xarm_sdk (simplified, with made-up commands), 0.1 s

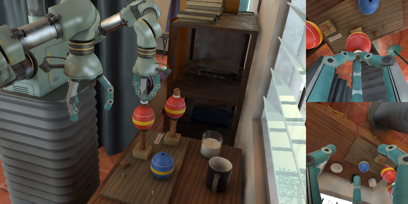R 389 -301 1236, 0 0 -100, 0 100 0, 96, tips 0 -56 146, 48 28 146, -49 28 147. L 471 -38 1168, 0 0 -100, 12 -99 0, 13, tips 0 15 146, 11 -6 146, -13 -7 146. Base. Camera 738 -867 1570, -25 87 -44, 95 30 5
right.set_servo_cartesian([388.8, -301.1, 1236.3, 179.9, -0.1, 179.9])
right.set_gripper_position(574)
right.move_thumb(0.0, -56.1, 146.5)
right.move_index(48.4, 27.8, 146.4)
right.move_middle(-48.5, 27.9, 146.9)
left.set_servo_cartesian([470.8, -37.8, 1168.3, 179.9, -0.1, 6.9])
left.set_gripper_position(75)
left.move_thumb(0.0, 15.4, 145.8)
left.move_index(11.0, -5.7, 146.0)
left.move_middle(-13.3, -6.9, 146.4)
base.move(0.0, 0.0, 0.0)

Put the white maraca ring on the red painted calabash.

right.set_servo_cartesian([388.5, -301.3, 1236.3, 179.8, 0.0, 179.9])
right.set_gripper_position(576)
right.move_thumb(0.0, -55.8, 146.5)
right.move_index(48.2, 27.3, 146.3)
right.move_middle(-48.9, 27.3, 146.7)
left.set_servo_cartesian([470.4, -37.7, 1156.1, 179.9, -0.1, 6.9])
left.set_gripper_position(0)
left.move_thumb(0.0, 6.9, 141.6)
left.move_index(-1.6, 0.6, 138.5)
left.move_middle(-0.3, 0.0, 139.0)
base.move(0.1, 0.1, 0.0)
